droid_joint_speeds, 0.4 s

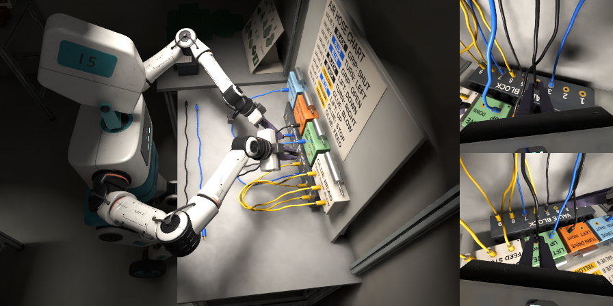R joints 121 36 -108 96 -100 49 -100, 648 -100 213, 71 28 -64, 2 91 42, 13. L joints 113 32 -117 99 -119 40 -81, 648 72 107, 71 -29 -64, -1 91 -42, 13. Torso joints 247. Base. Camera 374 -655 1037, 6 58 -82, 100 -10 0

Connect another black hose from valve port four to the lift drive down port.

[-0.09, -0.05, -0.01, -0.10, 0.00, -0.09, -0.09, 1.00, -0.21, -0.12, 0.00, -0.13, -0.24, -0.05, 0.15, 1.00, 0.001, 0.000, 0.000, 0.000]
